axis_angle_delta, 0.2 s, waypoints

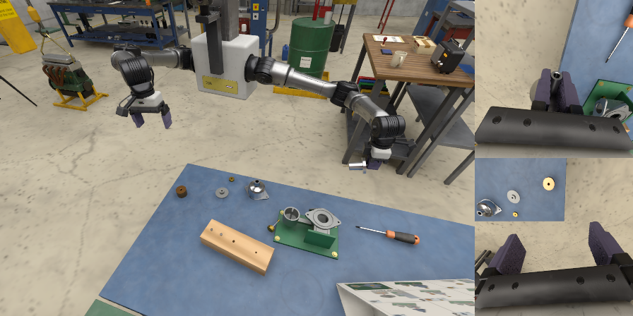R 604 24 361, 4 7 -100, 26 -96 -5, 94. L 312 766 181, -2 10 -99, 99 14 -1, 13. Base. Camera 1057 555 787, -65 -31 -69, -41 91 -2

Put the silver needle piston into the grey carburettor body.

right position: 0.0 0.0 0.0
left position: 0.2 -0.2 0.1; rotation: -0.30 -0.46 -0.83 2.1; gripper: 0.8
base: 0.0 0.0 0.0
